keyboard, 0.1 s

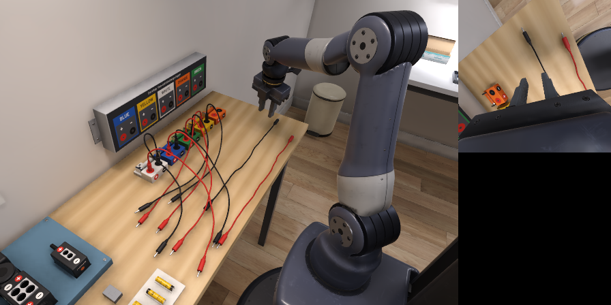R 159 521 820, 2 98 20, 73 12 -67, 30. Base. Camera 625, 4 66 75, 100 -7 0

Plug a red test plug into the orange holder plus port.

> d13 s4 i3 q1 l3
